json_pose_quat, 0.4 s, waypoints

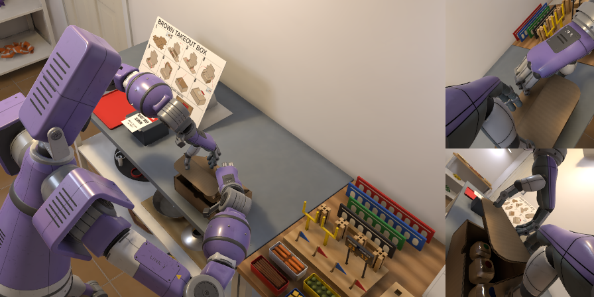R 498 -150 120, 36 31 -88, 38 81 45, 63, tips 15 8 125, 21 85 126, 4 85 125, -13 86 121. L 463 -65 166, -17 6 -98, -92 35 18, 62, tips 15 -9 124, 21 -85 125, 4 -86 125, -13 -86 122. Base. Camera -172 -927 1272, 46 55 -69, 77 -63 1
{"right": {"position": [0.498, -0.150, 0.120], "rotation": [0.142, 0.234, 0.940, 0.202], "gripper": 0.063, "thumb": [0.015, 0.008, 0.125], "index": [0.021, 0.085, 0.126], "middle": [0.004, 0.085, 0.125], "ring": [-0.013, 0.086, 0.121]}, "left": {"position": [0.463, -0.065, 0.166], "rotation": [0.051, 0.567, -0.819, -0.073], "gripper": 0.062, "thumb": [0.015, -0.009, 0.124], "index": [0.021, -0.085, 0.125], "middle": [0.004, -0.086, 0.125], "ring": [-0.013, -0.086, 0.122]}, "base": [0.000, 0.000, 0.000]}

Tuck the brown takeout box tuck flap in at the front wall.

{"right": {"position": [0.525, -0.163, 0.137], "rotation": [0.130, 0.214, 0.949, 0.189], "gripper": 0.044, "thumb": [0.016, 0.024, 0.123], "index": [0.021, 0.076, 0.125], "middle": [0.004, 0.080, 0.124], "ring": [-0.012, 0.086, 0.121]}, "left": {"position": [0.460, -0.064, 0.158], "rotation": [0.035, 0.568, -0.821, -0.048], "ring": [-0.013, -0.087, 0.122]}}
